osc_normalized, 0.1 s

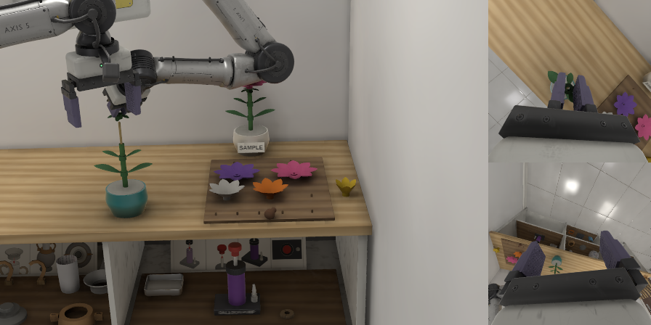R 505 -139 492, 0 0 -100, 0 -100 0, 94. L -75 109 287, -70 -9 -70, -12 99 0, 17. Base. Camera 1715 -580 927, -80 46 -39, 52 86 -3

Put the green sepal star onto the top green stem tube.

[0.000, 0.000, 0.000, 0.000, 0.000, 0.000, -1.00, -0.006, 0.002, -0.025, 0.000, 0.000, 0.000, 1.00, 0.000, 0.000, 0.000]
